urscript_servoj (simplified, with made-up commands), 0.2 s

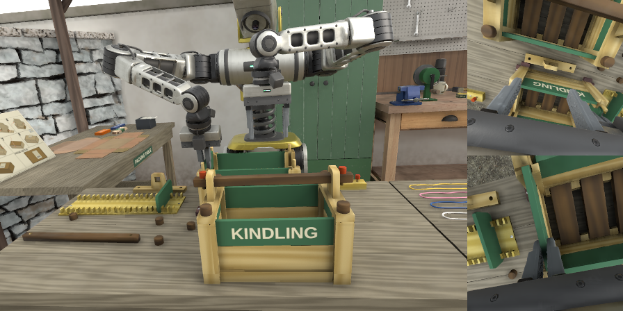R joints 103 45 -120 118 -77 73 66, 325 -177 143, -25 0 -97, 1 100 0, 8. L joints 103 15 -97 90 -77 87 -105, 435 12 258, 0 1 -100, 2 -100 -1, 73. Torso joints 462. Base. Camera 1173 2 433, -95 -10 -30, -9 99 -7
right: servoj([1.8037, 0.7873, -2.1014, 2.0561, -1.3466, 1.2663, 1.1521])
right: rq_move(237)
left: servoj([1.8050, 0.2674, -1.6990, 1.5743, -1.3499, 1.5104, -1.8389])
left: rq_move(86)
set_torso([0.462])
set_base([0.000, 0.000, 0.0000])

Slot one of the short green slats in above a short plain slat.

right: servoj([1.7836, 0.7711, -2.1351, 2.0438, -1.3744, 1.2226, 1.1534])
right: rq_move(255)
left: servoj([1.8024, 0.2681, -1.7010, 1.5762, -1.3525, 1.5073, -1.8381])
set_torso([0.463])
set_base([0.000, 0.000, -0.0003])
